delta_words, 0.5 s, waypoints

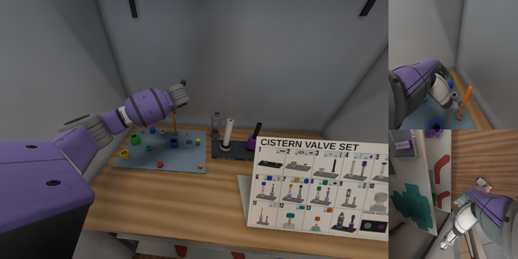R 121 660 -101, -75 12 65, 22 97 6, 96, tips 15 -12 123, 21 106 124, 4 106 125, -13 107 122. L -140 332 587, 10 80 60, 98 1 -17, 41, tips 15 -9 124, 15 -85 125, 6 -44 74, -10 -40 66. Base. Head 35 37. Camera 1337, 0 61 79, 100 0 0

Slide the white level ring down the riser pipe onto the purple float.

R right 0t500500500i500500500m500500500r500500500 L left 54 down 88 away 18 tipaway 2 ccw 15 close 1t500500500i500500500m500501500r500500500 B500500500
